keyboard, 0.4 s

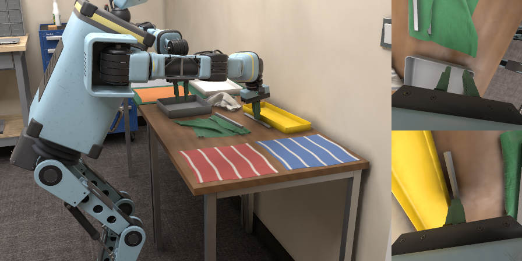R 244 574 1772, 12 99 6, -90 14 -42, 0. L -65 515 1841, 6 99 -13, -92 1 -38, 29. Base. Camera 1381, 0 34 94, 100 1 0

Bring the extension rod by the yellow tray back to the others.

R> a6 s3
